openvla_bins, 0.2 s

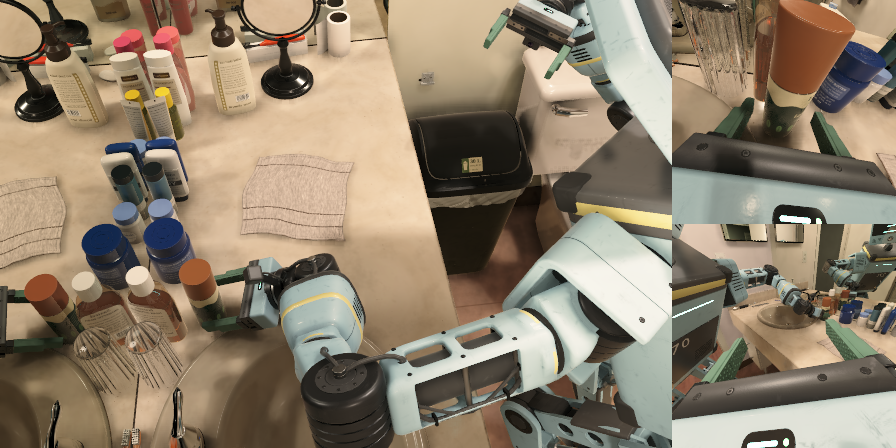R 326 -299 1092, -54 72 -43, -84 -51 21, 110. L -208 136 1068, -89 21 40, 7 -80 59, 80. Camera 1744, -3 -61 -79

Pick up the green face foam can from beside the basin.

128 128 128 128 128 128 255 115 131 134 128 128 128 185
